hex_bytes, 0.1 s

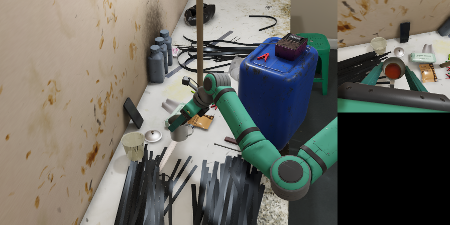R -17 977 1146, -50 82 28, 57 6 82, 74. Camera 1141, -3 63 78, 100 5 0

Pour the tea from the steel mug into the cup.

87370581284078684A7F0
